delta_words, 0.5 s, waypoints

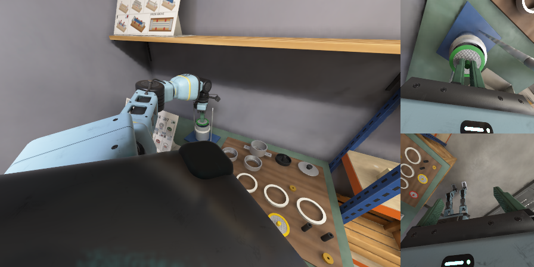R 459 116 -151, 1 100 0, 44 -1 -90, 110. L 14 438 700, 0 100 0, -15 0 -99, 13. Base. Head 64 38. Camera 599, 0 62 79, 100 0 0

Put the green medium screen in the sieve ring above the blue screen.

R right 0 L right 1 down 6 near 1 tipaway 0 close 6 B500500500 E500500
